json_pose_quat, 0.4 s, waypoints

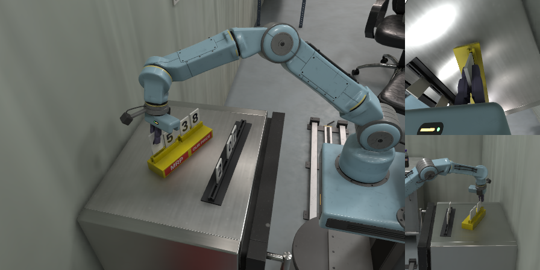R 688 204 115, 11 23 -97, 91 -41 0, 4. Camera 327 833 717, 24 -72 -65, -96 -27 -6
{"arm": {"position": [0.688, 0.204, 0.115], "rotation": [0.070, -0.834, -0.536, -0.108], "gripper": 0.004}}

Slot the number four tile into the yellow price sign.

{"arm": {"position": [0.686, 0.203, 0.105], "gripper": 0.000}}
